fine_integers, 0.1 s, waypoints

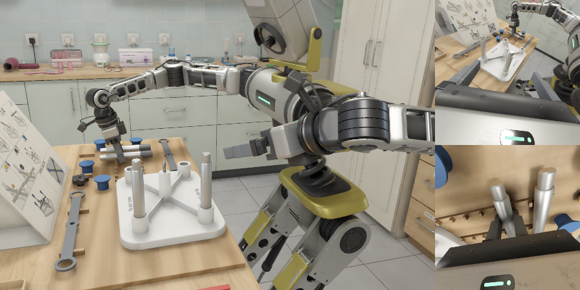R 467 -323 30, -26 1 -97, -3 -100 0, 23. L 257 286 276, 37 -83 -41, -91 -41 0, 110. Base. Camera 507 854 507, -28 -89 -35, -96 30 2
46739,-32330,2968,-31084,521,4141,2344,25693,28644,27638,18705,-12125,12132,11000,0,0,0

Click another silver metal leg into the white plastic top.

46736,-32330,4017,-31066,538,4047,0,25741,28584,27652,18705,-12124,12131,11000,-4,6,-2
